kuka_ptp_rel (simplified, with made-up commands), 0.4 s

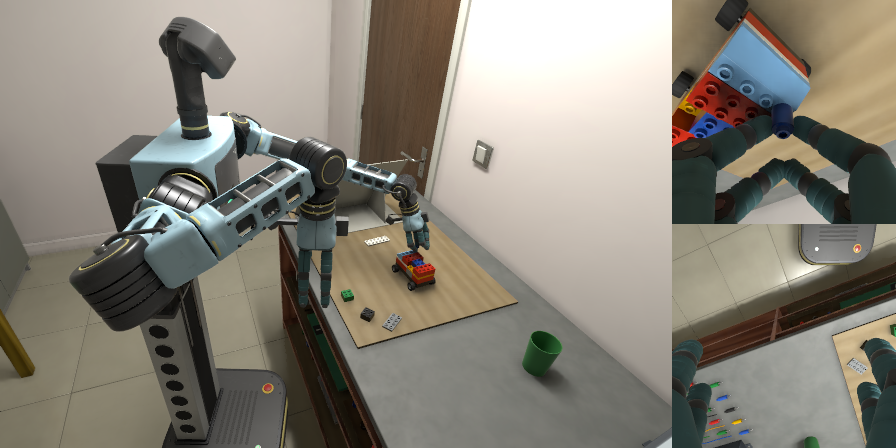R joints 154 79 -128 123 -67 106 133, 348 -323 1253, 0 0 -100, 0 100 0, 112, tips 19 -66 131, 19 66 131, -19 66 131, -19 -66 131. L joints 65 20 -66 50 -122 63 96, 682 167 981, 38 -11 -92, 36 93 4, 9, tips 18 12 131, 19 -14 130, -19 -5 130, -19 6 130. Torso joints 834. Base. Camera 366 -860 1702, 2 85 -53, 100 0 4

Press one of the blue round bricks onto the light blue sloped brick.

R: PTP_REL {A1 0.12, A2 0.22, A3 0.05, A4 0.14, A5 -0.01, A6 0.16, A7 0.04}
L: PTP_REL {A1 0.11, A2 0.89, A3 0.02, A4 1.96, A5 -0.13, A6 0.89, A7 0.92}
L: GRIP(0.0)
